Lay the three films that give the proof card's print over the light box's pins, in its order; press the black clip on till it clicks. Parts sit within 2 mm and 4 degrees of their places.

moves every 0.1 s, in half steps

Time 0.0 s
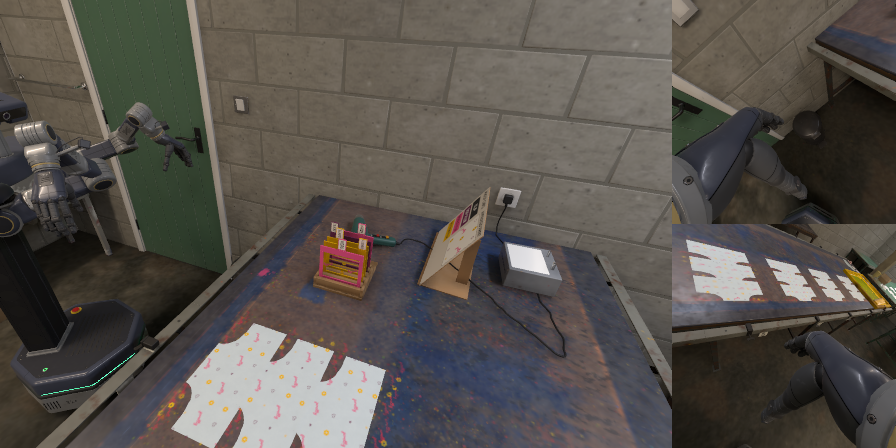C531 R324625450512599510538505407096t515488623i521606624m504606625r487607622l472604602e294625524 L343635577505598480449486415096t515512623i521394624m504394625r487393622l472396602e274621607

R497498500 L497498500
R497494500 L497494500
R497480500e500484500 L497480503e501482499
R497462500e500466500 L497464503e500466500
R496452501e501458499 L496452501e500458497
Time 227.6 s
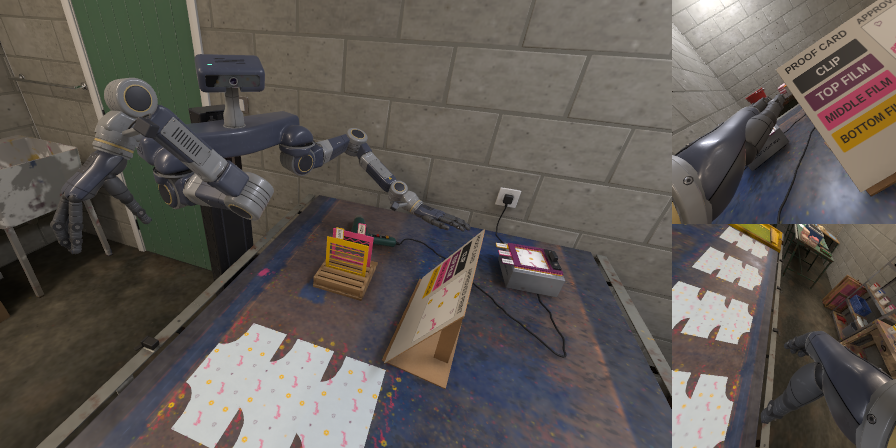C531 R404585374514599494436505424096t515488623i521606624m504606625r487607622l472604602e452591426 L600663497537583458429554544029t555396574i527357597m505347602r482355597l460376583e525606593

L407468449477484513500
L408468451479484516500e508488491
L408468451480484520500e517478480
L410466449483486523500e525470467
L412466449487488528500e528464462
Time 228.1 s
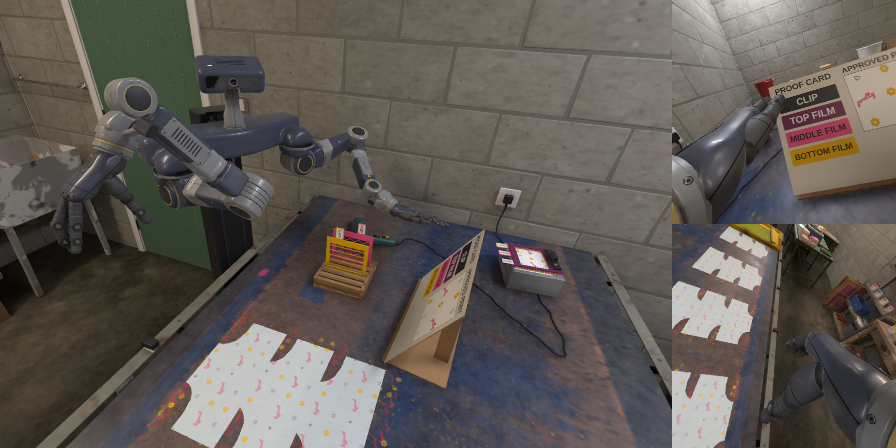C531 R404585374514599494436504424096t515488623i521606624m504606625r487607622l472604602e452591426 L575654483531579447415548521029t555396574i527357597m505347602r482355597l460376583e527602590

L415468452488488532500e530462452
L419468454490488533500e528460451
L423468456491490535500e526464451
L426468453491490535500
L431468446490488533500e536516441
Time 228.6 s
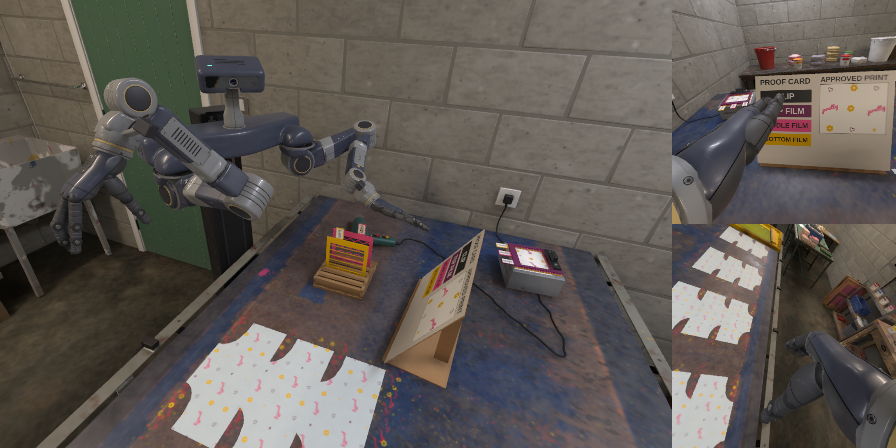C531 R404585374514599494436505424096t515488623i521606624m504606625r487607622l472604602e452591426 L555646471514580441403523508029t555396574i527357597m505347602r482355597l460376583e535593576

L436474434488488535500e540530424
L442480423487488533500e538520407
L450486411487488530500e532514391
L458492404487488528500e524516388
L468498398489488523500e515522388
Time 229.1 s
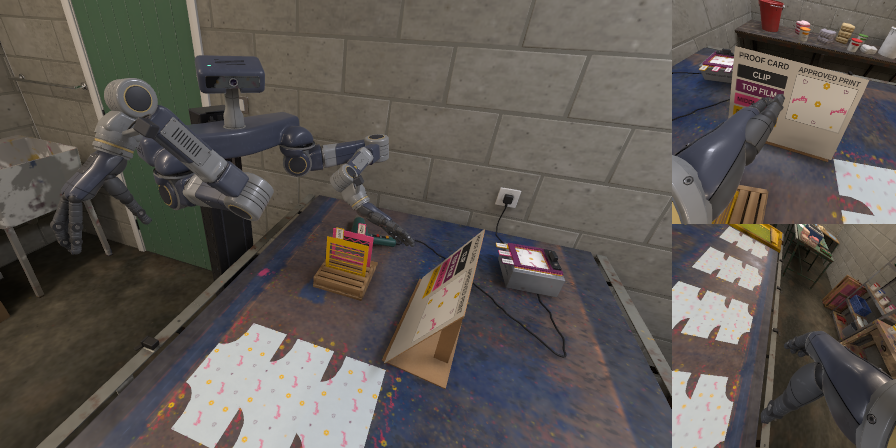C531 R404585374514599494436505424096t515488623i521606624m504606625r487607622l472604602e452591426 L538640446496572431401489494029t555396574i527357597m505347602r482355597l460376583e544599550

L475504397489490521500e504522390
L481506397489490518500e496520399
L485506396489488518500e489522403
L488508396488488519500e481526407
L488508396486488518500e474528408
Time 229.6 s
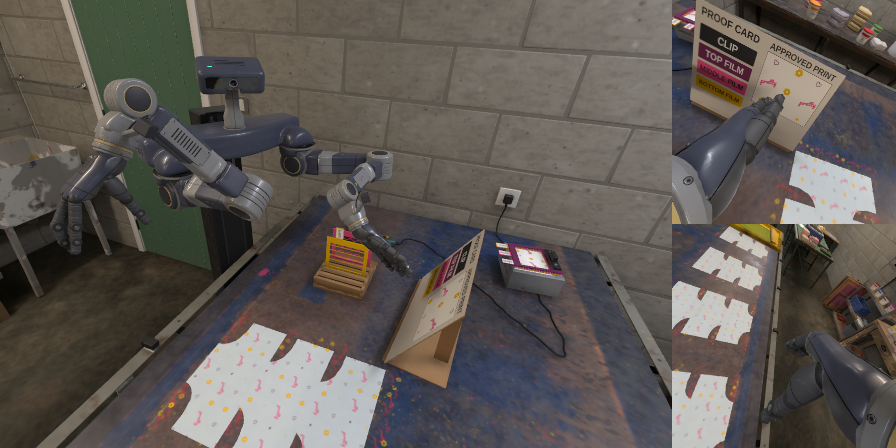C531 R404585374514599494436505424096t515488623i521606624m504606625r487607622l472604602e452592426 L533642416491563423406469485029t555396574i527357597m505347602r482355597l460376583e542605522

L488508396488488516500e467526409
L488506396489488518500e461520414
L489508397489488518500e453522414
L492510398486488518500e447520416
L498514398488488516500e439520423
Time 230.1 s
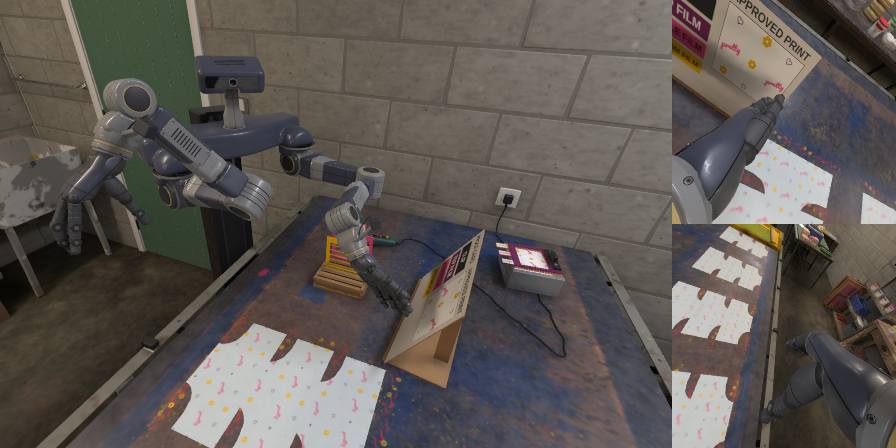C531 R403586374514599494436505424096t515488623i521606624m504606625r487607622l472604602e452591426 L530645385490553416415451480029t555396574i527357597m505347602r482355597l460376583e531611497

L504520405489490515500e435514427
L517534429492492509500
L531542451496496504500
L536542471
L531534483
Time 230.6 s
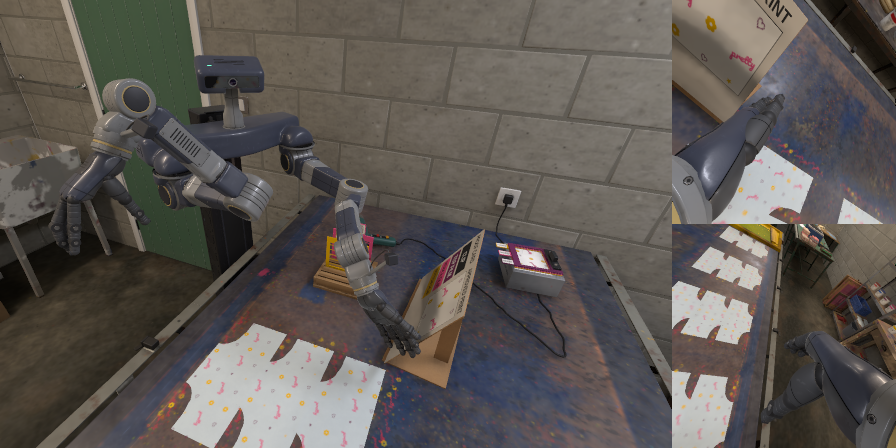C531 R403586374514599494436505424096t515488623i521606624m504606625r487607622l472604602e452591426 L535654366490548413421442478029t555396574i527357597m505347602r482355597l460376583e517616483

L519516494
L507502502
hold
L501498504
L502498506
L506498516
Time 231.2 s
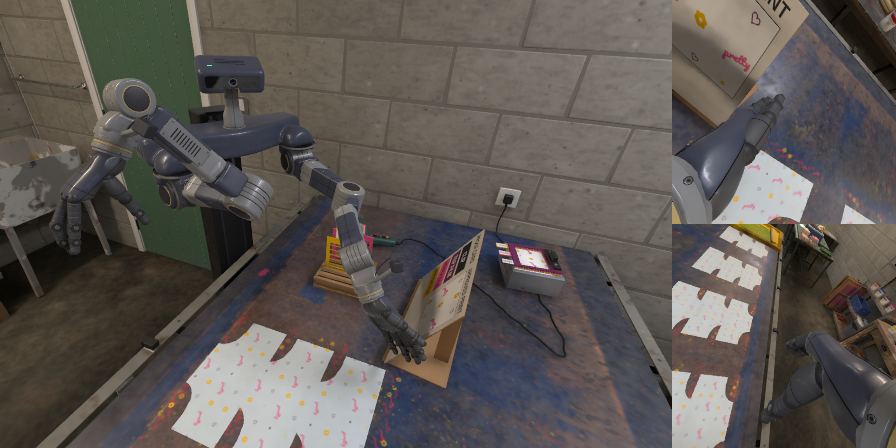C531 R403585374514599494436505424096t515488623i521606624m504606625r487607622l472604602e452591426 L537657365490547413421443478029t555396574i527357597m505347602r482355597l460376583e515617482

L511498525
L514498531
L515498532
L516498534
L518500538e531500529
